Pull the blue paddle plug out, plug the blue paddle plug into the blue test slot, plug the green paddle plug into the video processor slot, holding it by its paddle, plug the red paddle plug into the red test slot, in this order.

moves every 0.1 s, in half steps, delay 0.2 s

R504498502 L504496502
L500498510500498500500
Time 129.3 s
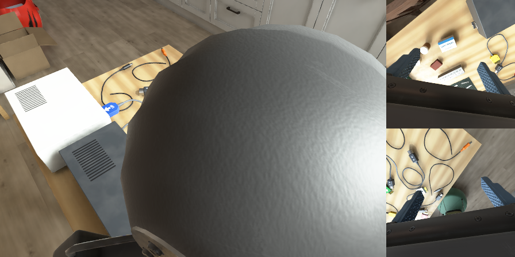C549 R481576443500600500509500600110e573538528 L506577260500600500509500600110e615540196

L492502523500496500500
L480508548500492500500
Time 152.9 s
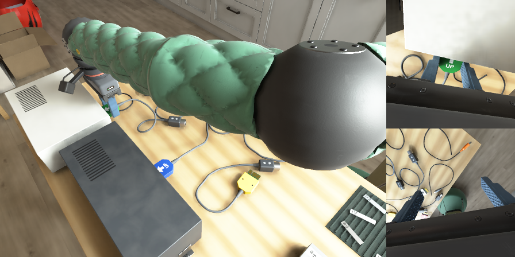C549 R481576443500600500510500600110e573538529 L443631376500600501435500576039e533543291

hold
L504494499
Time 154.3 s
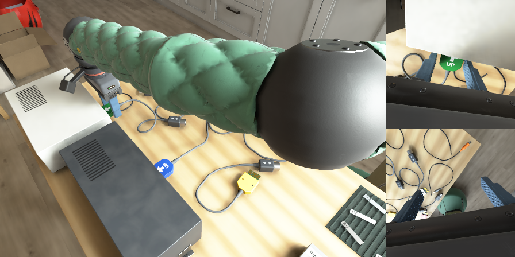C549 R481576443500600500510500600110e573538529 L443630377501600501435500576051e533543291

L508486504
L519474509
L541462513498508501500
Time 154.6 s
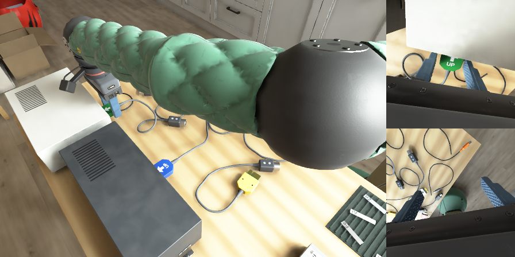C549 R481576443500600500510500600110e573538529 L443630377501600501435500576051e533543291

L564458511498516501507e506480488
L590466503500528500500e513480466
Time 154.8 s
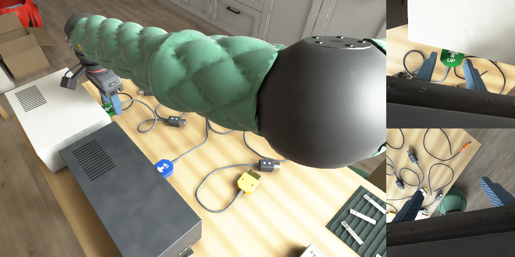C549 R481576443500600500510500600110e573538529 L446627378501600500435500576051e534540289

L609484494500540500500e515488455
R500496497 L620494489500546500500e518494448
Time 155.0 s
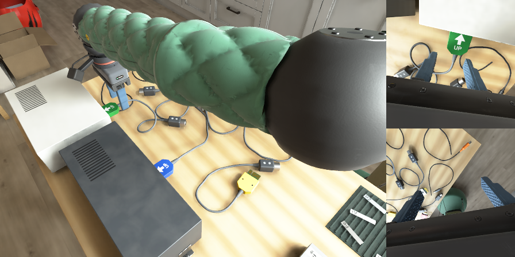C549 R481576443500600500510500600110e573538529 L454623379500600500441500581058e536536284

L620498489502546499500e517500451
L620500489500548497500e518504453
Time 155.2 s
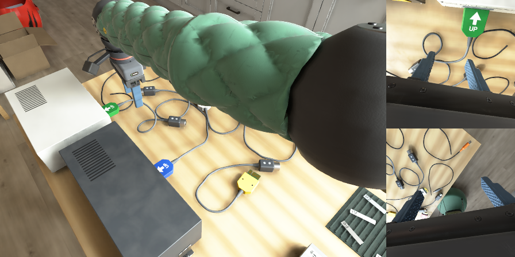C549 R481576443500600500510500600110e573538529 L466622379499600500455500589058e539533276

L618502487499548498500e517502458
L622502490499548498500e517504461
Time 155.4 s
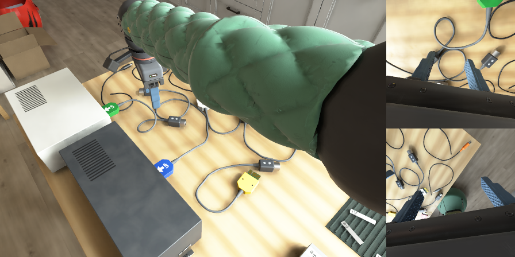C549 R481576443500600500510500600110e573538529 L476622378499600500467500594058e540533273

L622500490500546497500e517506461
L621504491500546497500e514508468
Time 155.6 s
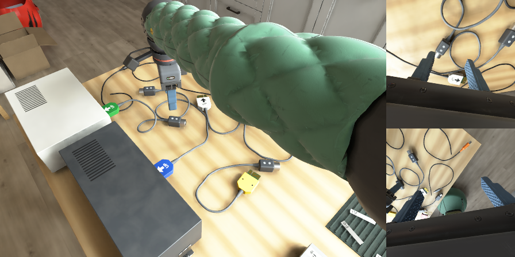C549 R481576443500600500510500600110e573538529 L488623377499600500484500599058e543532267

L618506490499546498500e512506475
L620508489499546498500e510512476
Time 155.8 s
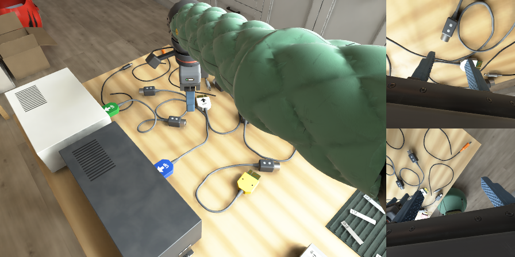C549 R481576443500600500510500600110e573538529 L504623375499600500506500600058e547531260

L618508490499546498500e509508479
L621508491500548500500e509506481
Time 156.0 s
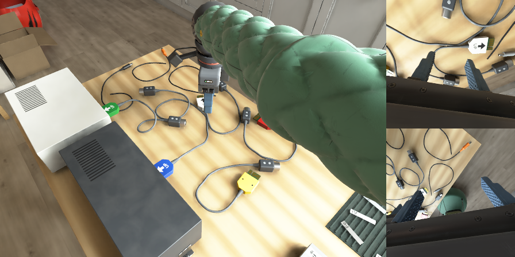C549 R481576443500600500510500600110e573538528 L514624374499600500519500598058e548531258

L616508491500546500500e505512487
L606508491500540497500e503512490
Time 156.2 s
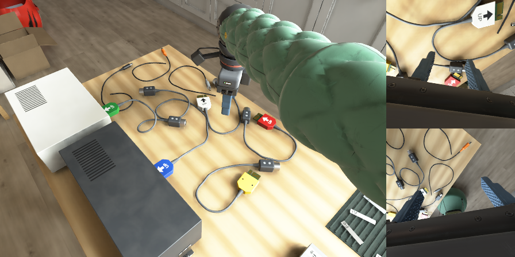C549 R481576443500600500510500600110e573538528 L527625373499600500536501593058e549531255

L590510493500534497500e500510497
L565508496499526498500
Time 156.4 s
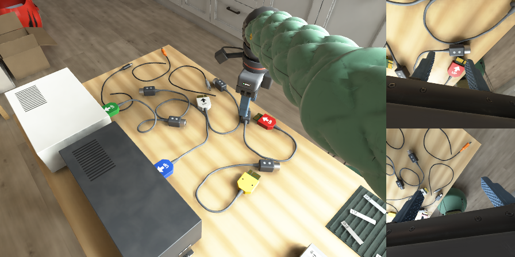C549 R481576443500600500510500600110e573538528 L542626372499600500555501584058e551531252

L539502497499516498500
L520500498
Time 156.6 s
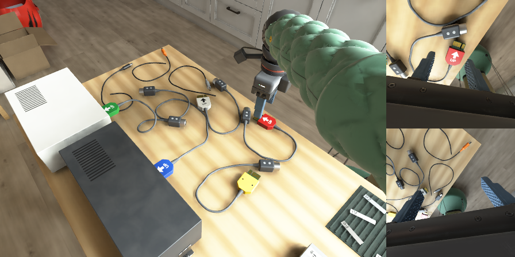C549 R481576443500600500510500600110e573538528 L549627371499600500563500578058e551531252

L507498500500502500500
hold
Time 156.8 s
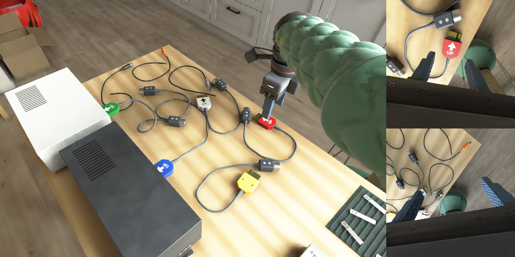C549 R481576443500600500510500600110e573538528 L553628371500600500568500574058e551532252

hold
hold
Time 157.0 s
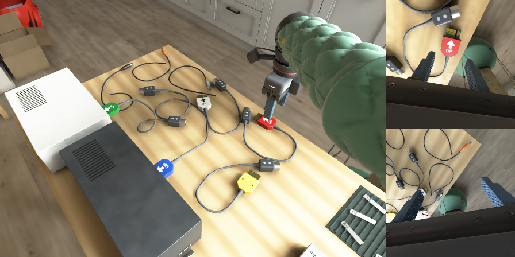C549 R481576443500600500510500600110e573538528 L554628371500600500568500573058e551532252

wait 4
L498512501
L497528502
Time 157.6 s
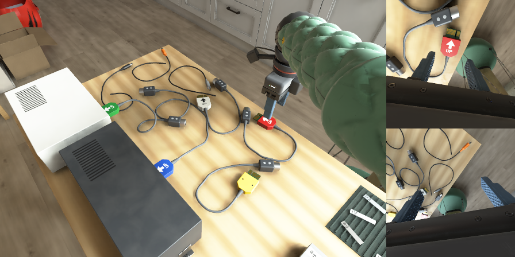C549 R481576443500600500510500600110e573538528 L554628371500600500568500573058e551532252

L494544502
L496552501
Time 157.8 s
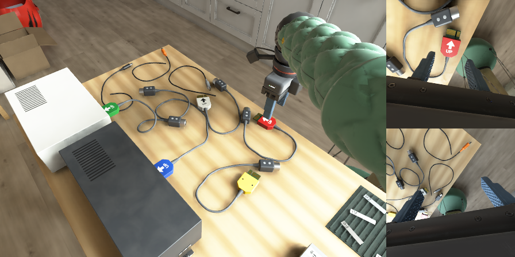C549 R481576443500600500510500600110e573538528 L554629371500600500568500573058e550532253

L497548500e488532514
L502532499502498499500e492522510
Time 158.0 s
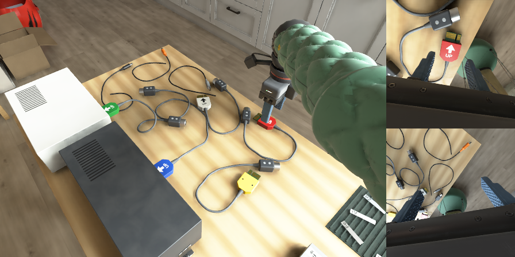C549 R481576443500600500510500600110e573538528 L553635372500600500568500573058e549538254

L503514500
L504504499
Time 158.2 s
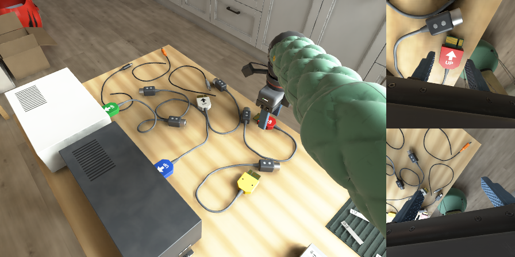C549 R481576443500600500510500600110e573539528 L552640372500600500568500573058e548539255

hold
L502498499500500500460
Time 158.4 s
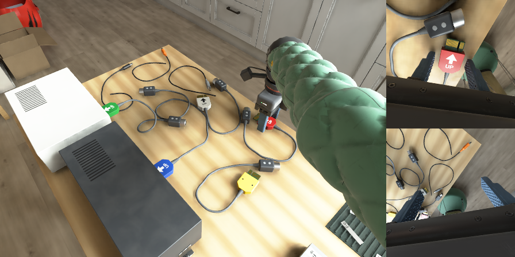C549 R481576443500600500510500600110e573538528 L552642372500600500568500574058e548540255

L502498499500500500460
L502498499500500500460
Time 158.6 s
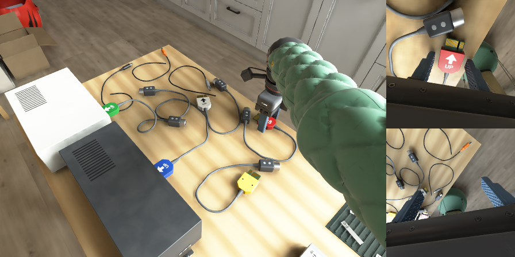C549 R481576443500600500510500600110e573538528 L553642372500600500568500574058e548540255

L503498500500500500461
hold
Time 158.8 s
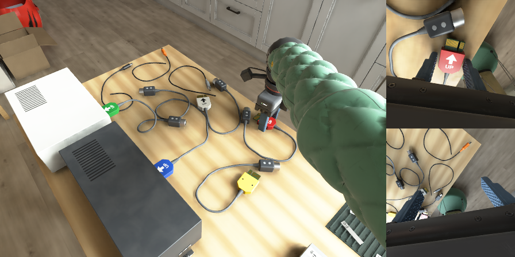C549 R481576443500600500510500600110e573538528 L552642371500600500568500574039e548540255

hold
hold
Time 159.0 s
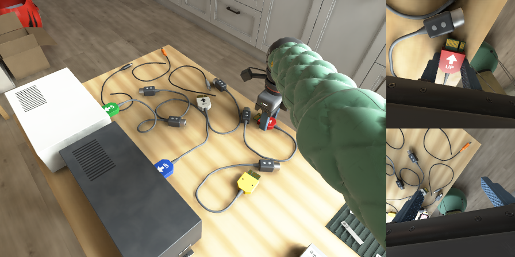C549 R481576443500600500510500600110e573538528 L552642372500600500568500574039e548540255

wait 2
L502484499
L502468499
L497444500501498502500
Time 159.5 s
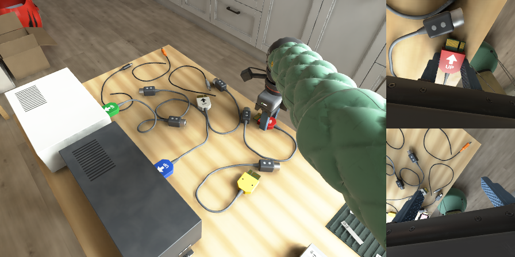C549 R481576443500600500510500600110e573538528 L552642372500600500568499574039e548540255

L483424500500492503500
L448428500500478500500e509468496
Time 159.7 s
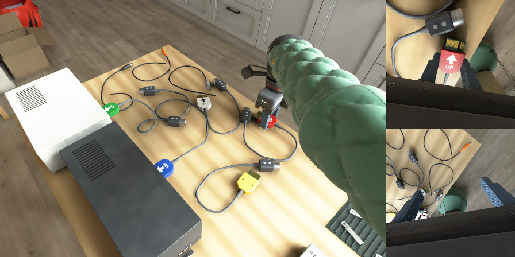C549 R481576443500600500510500600110e573538528 L552638371500600500568499574039e549537253

L415448501499464498500e502476503
L396466498500456500500e499488506
